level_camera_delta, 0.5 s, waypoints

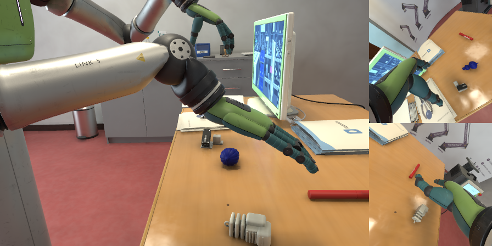R 101 219 399, 8 100 -1, 99 -8 -13, 48, tips 86 71 79, 24 130 111, 4 139 114, -16 136 106, -39 125 84. L 71 47 810, 0 100 0, -98 0 21, 96, tips 15 12 123, 21 -106 124, 4 -106 125, -13 -107 122, -28 -104 102. Camera 333, -1 31 95, 100 5 0

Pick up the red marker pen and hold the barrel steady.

R587578585499495493501t500500500i500500501m500499500r500500500l500501498 L500500500500500500500
